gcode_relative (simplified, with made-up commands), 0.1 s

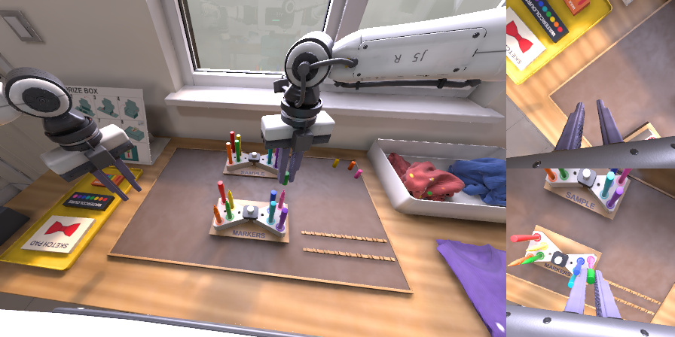R 436 -49 197, 0 -1 -100, 25 -97 1, 15. L 379 360 159, 0 0 -100, 87 -50 0, 25. Base. Camera 149 8 528, 68 6 -73, 9 -100 0

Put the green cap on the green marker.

T1 G91 G1 X-7.0 Y22.2 Z-0.3 A0.0 B0.0 C0.0 S6.6
